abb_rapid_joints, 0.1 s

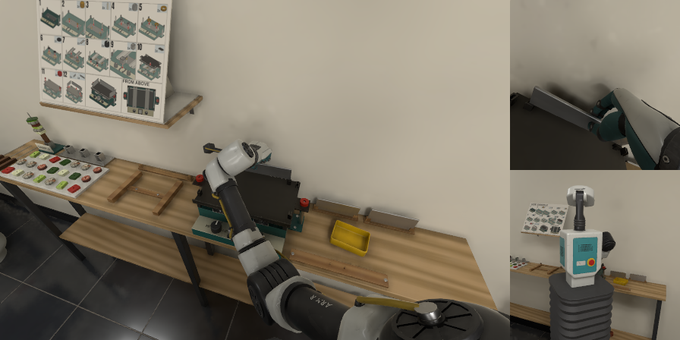R joints 34 -2 82 -43 -77 47, 604 -330 165, 20 -24 -95, 60 -74 31, 0, tips 14 39 124, 23 52 125, 6 53 125, -10 43 56, -22 42 51. Torso joints 391. Base. Head -28 40. Camera 75 -43 662, 67 -36 -65, -47 -88 1
MoveAbsJ [33.7,-2.1,82.2,-43.1,-76.6,46.8], vmax, fine, tool0;
g_MoveTo 0.0;
Set_thumb [14.2,39.1,123.8];
Set_index [23.1,51.5,125.0];
Set_middle [6.3,53.2,125.1];
Set_ring [-10.5,43.0,55.5];
Set_little [-22.1,41.8,50.7];
Set_torso [390.8];
Set_base [0.0,0.0,0.0];
Set_head [-27.9,39.9];

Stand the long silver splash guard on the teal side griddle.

MoveAbsJ [33.4,-2.2,81.7,-42.8,-76.0,47.5], vmax, fine, tool0;
Set_thumb [15.7,53.3,118.7];
Set_index [21.5,44.2,122.0];
Set_middle [5.7,46.6,122.0];
Set_ring [-10.7,43.3,55.2];
Set_little [-21.3,41.0,51.3];
Set_base [-0.1,0.0,0.0];
